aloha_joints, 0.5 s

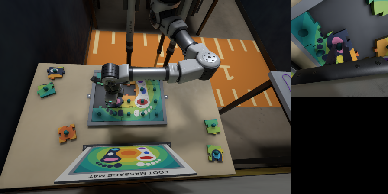R joints -26 97 91 116 84 86 11, 613 -232 39, -1 0 -100, -98 18 1, 17. Torso joints 560. Base. Camera 919 -172 711, -43 13 -89, 4 99 12
[-0.462, 1.690, 1.587, 2.024, 1.460, 1.499, 0.197, 0.15, 0.560, 0.000, 0.000, 0.000]

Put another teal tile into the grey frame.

[-0.461, 1.683, 1.600, 2.026, 1.473, 1.490, 0.196, 0.29, 0.560, 0.000, 0.000, 0.000]
